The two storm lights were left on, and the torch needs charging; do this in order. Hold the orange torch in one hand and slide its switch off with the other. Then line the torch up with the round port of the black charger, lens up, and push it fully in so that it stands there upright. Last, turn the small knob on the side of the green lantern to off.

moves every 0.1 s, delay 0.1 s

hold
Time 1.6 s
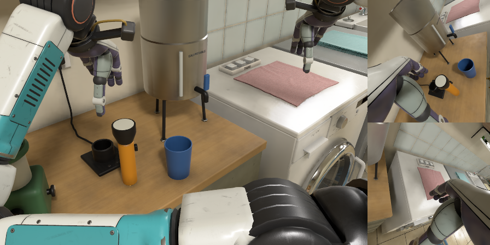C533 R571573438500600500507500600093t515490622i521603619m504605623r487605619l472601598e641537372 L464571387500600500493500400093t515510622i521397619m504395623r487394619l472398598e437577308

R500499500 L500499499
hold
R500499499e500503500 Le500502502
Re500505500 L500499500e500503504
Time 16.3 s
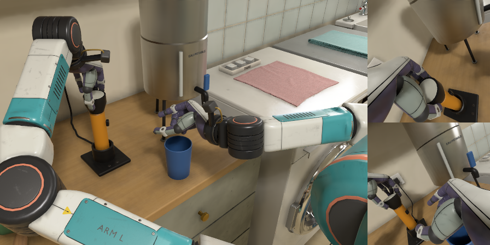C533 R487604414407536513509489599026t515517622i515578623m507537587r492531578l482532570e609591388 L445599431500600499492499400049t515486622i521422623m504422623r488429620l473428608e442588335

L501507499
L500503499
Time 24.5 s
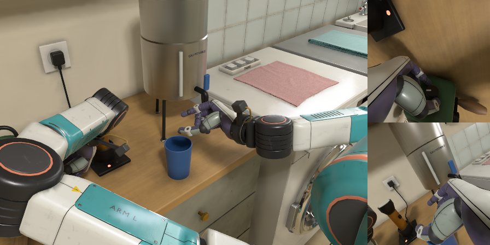C533 R501604414407536513509489599026t515517622i515578623m507537587r492531578l482532570e623591388 L427631386439538431518422441014t515475622i515429623m507464587r492468578l481467570e445574328

Lt500501500i500502500
Li500502500
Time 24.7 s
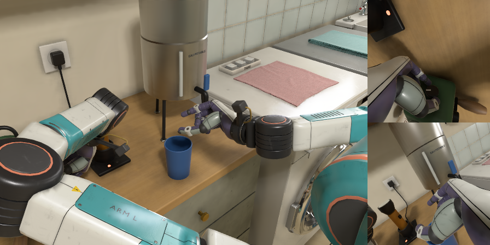C533 R501603414407536513509489599026t515517622i515578623m507537587r492531578l482532570e623591388 L427631386439538431518421441012t515474622i515430623m507464587r492468578l481467570e445574328

L499500500i500502500
Li500502500
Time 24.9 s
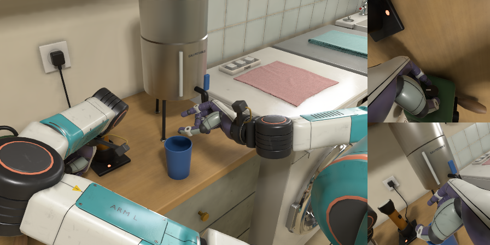C533 R501604414407536513509489599026t515517622i515578623m507537587r492531578l482532570e623591388 L426631386439538431518421441013t515475622i515431623m507464587r492468578l481467570e445574328

Li500503500
L500499499501500500500i500503500
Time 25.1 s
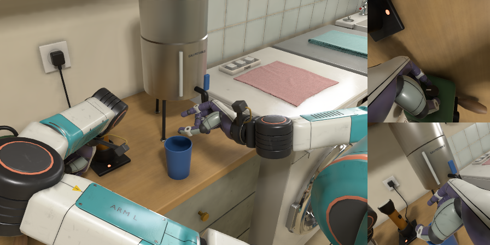C533 R501604414407536513509489599026t515517622i515578623m507537587r492531578l482532570e623591388 L426631386439538431518421441013t515476622i515432623m507464587r492468578l481467570e445574328

L500499499504500501500i500503500
L500499499507500503500i500504499
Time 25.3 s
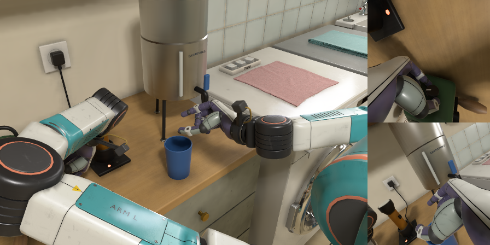C533 R501604414407536513509489599026t515517622i515578623m507537587r492531578l482532570e623591388 L426631386439538431518422440012t515476622i515434623m507464587r492468578l481467570e445574327

L501499498510501504500t500496499m500500499l501500500
L501499498513501504500t500491498i501507499m500501496r500501496l501501497
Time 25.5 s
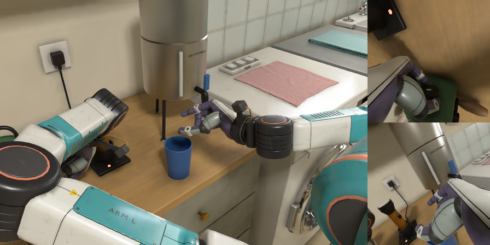C533 R501604414407536512509489599026t515517622i515578623m507537587r492531578l482532570e623591388 L426631386437541434520426436011t515475622i515435623m507464587r492468578l482467570e444575324

L501498498515501505500t500493498i501505499m500502496
L501498498516501506500m500502496r500501496l501501496
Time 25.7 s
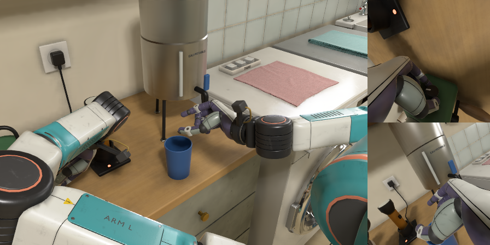C533 R501603414407536512509489599026t515517622i515578623m507537587r492531578l482532570e623591388 L426631386436546439522434428009t515473621i515435623m507464585r492469577l482468569e443576319

L501499498516501506500t501496499i501506499m500502496r500501496l501501496
L501499498516500505500m500502496r500501496
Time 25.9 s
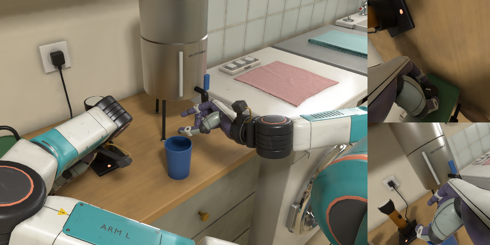C533 R501604414407536512509489599026t515517622i515578623m507537587r492531578l482532570e624591388 L426631385433550445524445420008t515473621i516435622m507466583r492469575l482469567e443575315

L501499499516500505500m500501496r500501496l501500496
L501499498516501506500m500501496r500501496
